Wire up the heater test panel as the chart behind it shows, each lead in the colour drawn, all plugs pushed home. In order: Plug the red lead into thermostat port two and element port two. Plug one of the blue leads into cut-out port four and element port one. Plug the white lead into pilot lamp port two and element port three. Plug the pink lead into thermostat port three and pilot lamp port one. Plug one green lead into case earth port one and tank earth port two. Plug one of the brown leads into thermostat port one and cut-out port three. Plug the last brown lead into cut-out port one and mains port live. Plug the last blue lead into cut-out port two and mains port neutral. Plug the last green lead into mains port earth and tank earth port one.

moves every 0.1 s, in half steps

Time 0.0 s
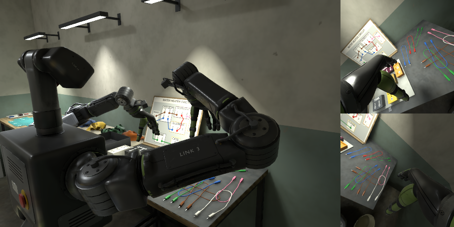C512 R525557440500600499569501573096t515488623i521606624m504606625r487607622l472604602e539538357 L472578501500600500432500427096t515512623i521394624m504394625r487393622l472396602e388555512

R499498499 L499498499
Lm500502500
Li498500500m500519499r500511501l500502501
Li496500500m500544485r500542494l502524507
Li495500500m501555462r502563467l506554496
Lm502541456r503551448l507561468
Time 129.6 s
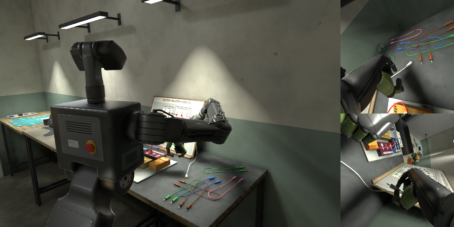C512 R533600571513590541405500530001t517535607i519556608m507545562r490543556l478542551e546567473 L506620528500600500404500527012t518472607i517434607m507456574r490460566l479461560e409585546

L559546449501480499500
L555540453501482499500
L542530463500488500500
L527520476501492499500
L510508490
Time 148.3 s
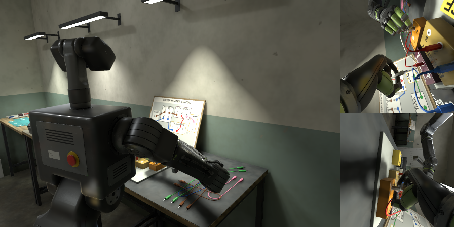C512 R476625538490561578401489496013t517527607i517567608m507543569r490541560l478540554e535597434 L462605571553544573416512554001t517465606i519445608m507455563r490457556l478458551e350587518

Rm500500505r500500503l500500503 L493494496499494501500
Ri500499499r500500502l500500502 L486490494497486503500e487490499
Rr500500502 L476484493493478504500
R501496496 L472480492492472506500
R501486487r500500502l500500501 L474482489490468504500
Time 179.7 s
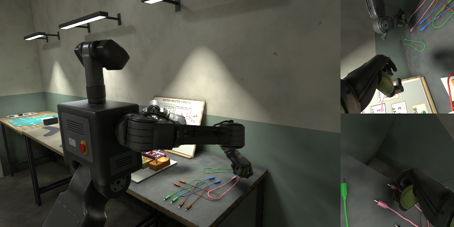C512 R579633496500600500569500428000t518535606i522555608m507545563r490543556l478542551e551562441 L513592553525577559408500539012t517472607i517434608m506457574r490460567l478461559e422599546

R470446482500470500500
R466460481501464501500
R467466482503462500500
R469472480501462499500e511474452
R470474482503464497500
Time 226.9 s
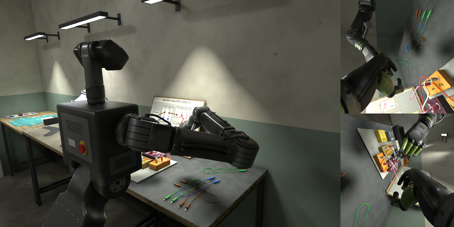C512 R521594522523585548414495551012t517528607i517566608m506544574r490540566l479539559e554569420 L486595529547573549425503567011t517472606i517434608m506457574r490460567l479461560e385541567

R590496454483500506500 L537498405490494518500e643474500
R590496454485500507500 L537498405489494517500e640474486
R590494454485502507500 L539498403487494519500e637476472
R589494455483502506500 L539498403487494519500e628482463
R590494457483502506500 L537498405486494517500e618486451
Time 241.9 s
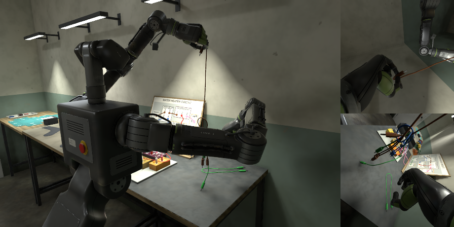C512 R567593501514597522416500554012t517528607i517566608m506544574r490540566l479539559e555561412 L536483494569550552439500579000t518466606i519445609m507455563r490457556l478458551e442498529

hold
hold
hold
hold
L494498500
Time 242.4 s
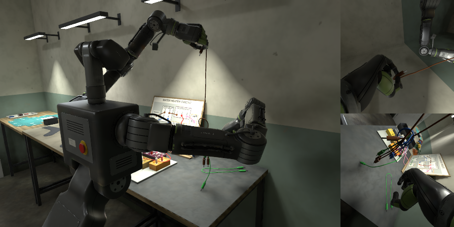C512 R567593501514597522416500554012t517528607i517566608m506544574r490540566l479539559e555561412 L536483494569550553439500579000t518466606i519445609m507455563r490457556l478458551e442498529

hold
hold
hold
hold
hold
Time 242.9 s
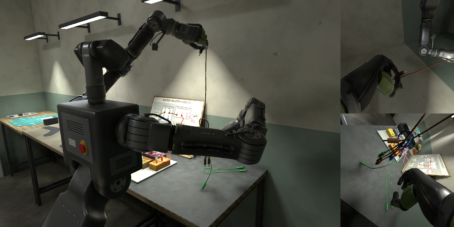C512 R567593501514597522416500554012t517528607i517566608m506544574r490540566l479539559e555561412 L536483494569550553439500579000t518466606i519445609m507455563r490457556l478458551e442498529

hold
hold
Lt501490496i503515490
hold
hold
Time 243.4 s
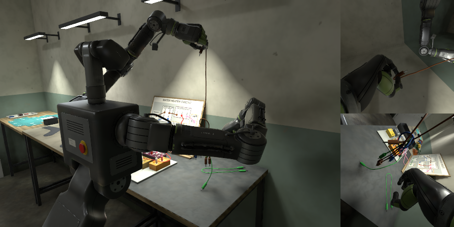C512 R567593501514597522416500554012t517528607i517566608m506544574r490540566l479539559e555561412 L536483494569550553439500579001t518466607i519446609m507455563r490457556l478458551e442498529

hold
hold
hold
hold
hold
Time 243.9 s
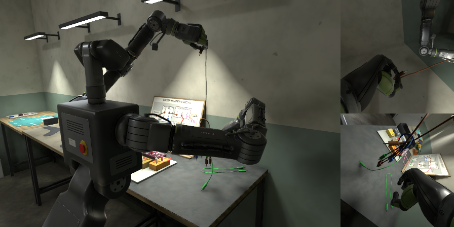C512 R567593501514597522416500554012t517528607i517566608m506544574r490540566l479539559e555561412 L536483494569550553439500579001t518466607i519446609m507455563r490457556l478458551e442498529

hold
hold
hold
hold
hold
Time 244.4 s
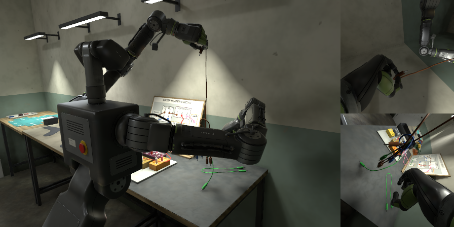C512 R567593501514597522416500554012t517528607i517566608m506544574r490540566l479539559e555561412 L536483494569550553439500579001t518466607i519446609m507455563r490457556l478458551e442498529

hold
hold
hold
hold
hold
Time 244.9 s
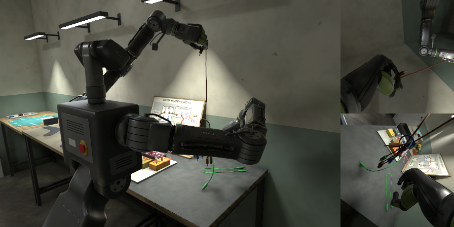C512 R567593501514597522416500554012t517528607i517566608m506544574r490540566l479539559e555561412 L536483494569550553439500579001t518466607i519446609m507455563r490457556l478458551e442498529

hold
hold
hold
hold
hold
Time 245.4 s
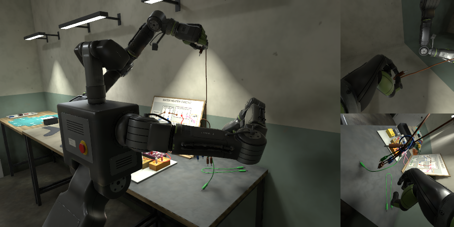C512 R567593501514597522416500554012t517528607i517566608m506544574r490540566l479539559e555561412 L536483494569550553439500579001t518466607i519446609m507455563r490457556l478458551e442498529

hold
hold
R503482497 L496516501
R510468496 L494536500
R513456496 L496552501
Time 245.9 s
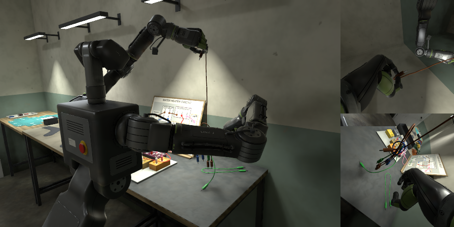C512 R569589500514597522416500554012t517528607i517566608m506544574r490540566l479539559e556560412 L536489494569550553439500579001t518466607i519446609m507455563r490457556l478458551e442500532

R516450496 L496558501
R514454494 L494552500
R510466496 L496534499
R503482497 L496486499
L496450499
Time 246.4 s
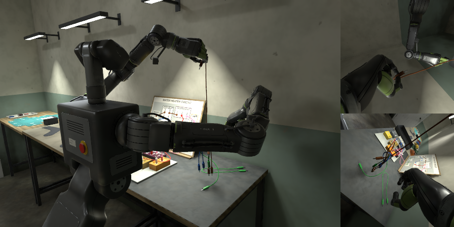C512 R572581499514597522416500554012t517528607i517566608m506544574r490540566l479539559e556556415 L536495495569550553439500579001t518466607i519446609m507455563r490457556l478458551e442504536

L494490497e499492496
L496542499i503515488
L497510503
L497456503
L494486497
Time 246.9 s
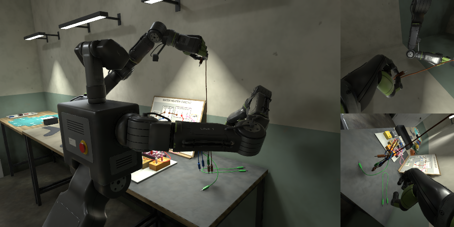C512 R572581499514597521416500554012t517528607i517566608m506544574r490540566l479539559e556556415 L536493495569550553439500579001t518466607i519446609m507455563r490457556l478458551e441502535

L493540496
L496508501
R499498501 L497454503500500500500
L496486499
L494540497e499514516
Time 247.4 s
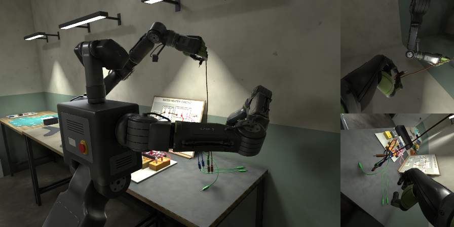C512 R573581499514597522416500554012t517528607i517566608m506544574r490540566l479539559e556556415 L536496494569550553439500579001t518466607i519446609m507455563r490457556l478458551e442503535

L496508501e497500503
L497448503e501478476
L496448499
hold
L496496499
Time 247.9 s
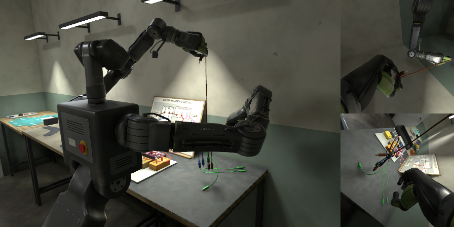C512 R573581499514597522416500554012t517528607i517566608m506544574r490540566l479539559e556556415 L536491494569550553439500579001t518466607i519446609m507455563r490457556l478458551e441500533

hold
hold
hold
R496496499
hold
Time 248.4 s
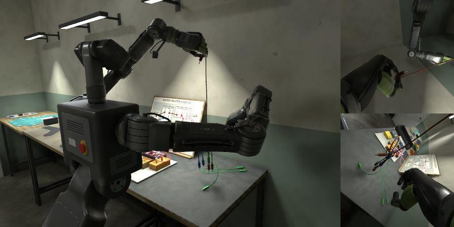C512 R572581499514597522416500554012t517528607i517566608m506544574r490540566l479539559e556556415 L536491495569550553439500579001t518466607i519446609m507455563r490457556l478458551e441501533

hold
hold
L494534500t501488495i503516487
L494570500t501487494i504517486
L496584501
L496582501
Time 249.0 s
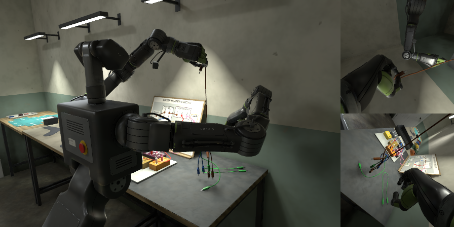C512 R572581499514597522416500554012t517528607i517566608m506544574r490540566l479539559e556556415 L536503495569550553439500579001t518466607i519446609m507455563r490457556l478458551e441506539

L496582499
L496576499499500501500e502530521
L496546499
L494500500
L497420500
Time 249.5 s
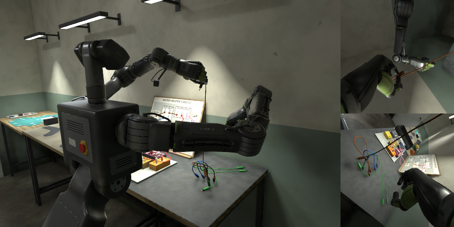C512 R573581499514597522416500554012t517528607i517566608m506544574r490540566l479539559e556556415 L536518495569550553439500579001t518466607i519446609m507455563r490457556l478458551e441512543

L499348501
L497318497
L496356496
L494430497501500499500
hold
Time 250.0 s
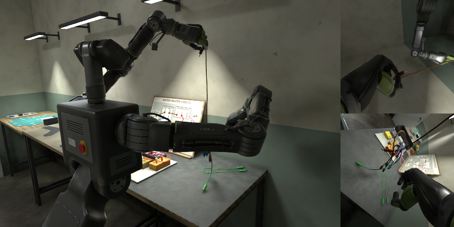C512 R572581499514597522416500554012t517528607i517566608m506544574r490540566l479539559e556556415 L535484494568551552440500580001t518466607i519446609m507455563r490457556l478458551e442498529

hold
hold
hold
hold
hold
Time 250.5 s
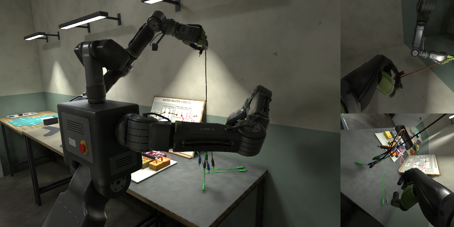C512 R572581499514597522416500554012t517528607i517566608m506544574r490540566l479539559e556556415 L536484494569551552439500580001t518466607i519446609m507455563r490457556l478458551e442498530

hold
hold
hold
hold
hold
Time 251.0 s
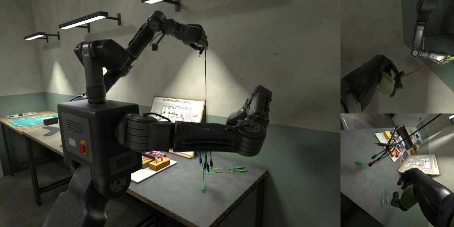C512 R572581499514597522416500554012t517528607i517566608m506544574r490540566l479539559e556556415 L536484495569550552439500580001t518466607i519446609m507455563r490457556l478458551e442498530

hold
hold
hold
hold
hold
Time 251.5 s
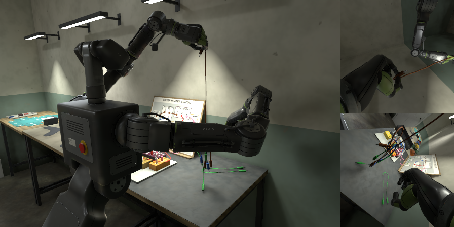C512 R572581499514597522416500554012t517528607i517566608m506544574r490540566l479539559e556556415 L536484494569550552439500579001t518466607i519446609m507455563r490457556l478458551e442498530

hold
hold
hold
hold
hold
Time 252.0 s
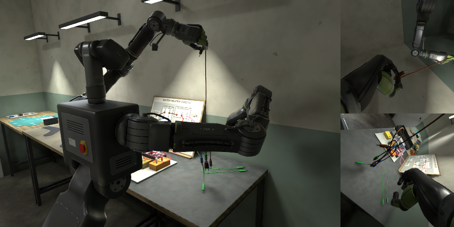C512 R572581499514597522416500554012t517528607i517566608m506544574r490540566l479539559e556556415 L536484494569550552439500579001t518466607i519446609m507455563r490457556l478458551e442498530

hold
hold
hold
hold
hold
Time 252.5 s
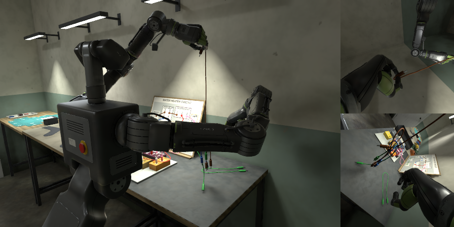C512 R572581499514597522416500554012t517528607i517566608m506544574r490540566l479539559e556556415 L536484494569550552439500579001t518466607i519446609m507455563r490457556l478458551e442498530

hold
hold
hold
hold
hold
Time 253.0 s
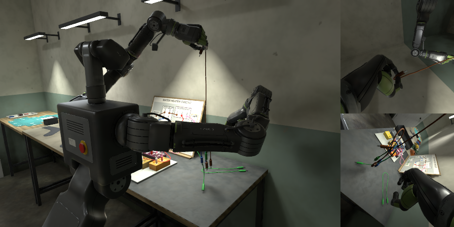C512 R572581499514597522416500554012t517528607i517566608m506544574r490540566l479539559e556556415 L536484494569550552439500579001t518466607i519446609m507455563r490457556l478458551e442498530

hold
hold
hold
hold
hold
